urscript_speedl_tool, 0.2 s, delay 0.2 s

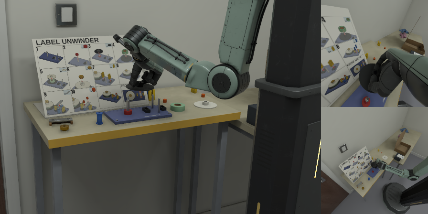R -62 413 1529, -28 91 29, 70 -1 72, 8, tips 22 37 128, 25 74 131, 8 54 76, -14 52 67. Base. Camera 1372, 1 31 95, 100 -4 0

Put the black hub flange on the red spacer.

speedl(in_tool([-0.010, -0.080, 0.019, 0.00, 0.00, 0.00]), a=5)
rq_move(255)
set_thumb([0.000, 0.000, 0.000])
set_index([0.000, 0.000, 0.000])
set_middle([0.000, 0.000, 0.000])
set_ring([0.000, 0.000, 0.000])
set_base([0.000, 0.000, 0.00])
